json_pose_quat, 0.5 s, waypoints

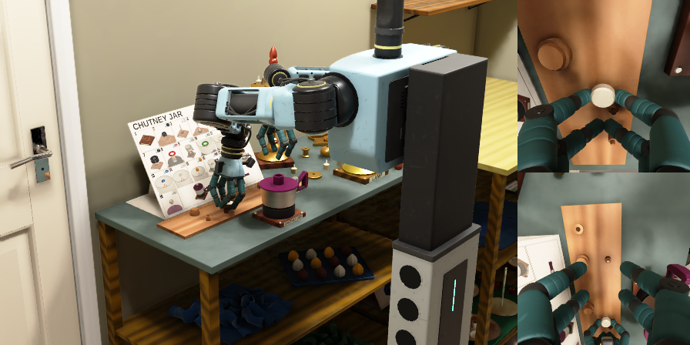R 501 -121 130, 0 1 -100, -100 5 0, 36, tips 19 -26 131, 19 26 131, -19 26 131, -19 -25 131. L 505 88 32, 1 20 -98, -100 4 0, 21, tips 18 18 131, 19 -20 131, -19 -7 127, -19 7 127. Base. Camera -919 1446 887, 64 -67 -36, -73 -69 -1
{"right": {"position": [0.501, -0.121, 0.130], "rotation": [0.003, -0.690, 0.723, 0.002], "gripper": 0.036, "thumb": [0.019, -0.026, 0.131], "index": [0.019, 0.026, 0.131], "middle": [-0.019, 0.026, 0.131], "ring": [-0.019, -0.025, 0.131]}, "left": {"position": [0.505, 0.088, 0.032], "rotation": [0.075, -0.688, 0.719, 0.069], "gripper": 0.021, "thumb": [0.018, 0.018, 0.131], "index": [0.019, -0.020, 0.131], "middle": [-0.019, -0.007, 0.127], "ring": [-0.019, 0.007, 0.127]}, "base": [0.000, 0.000, 0.000]}

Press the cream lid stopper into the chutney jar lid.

{"right": {"middle": [-0.019, 0.025, 0.131]}, "left": {"position": [0.506, 0.088, 0.040], "gripper": 0.007, "thumb": [0.018, 0.009, 0.128], "index": [0.019, -0.003, 0.125], "middle": [-0.019, -0.005, 0.126], "ring": [-0.019, 0.006, 0.126]}}
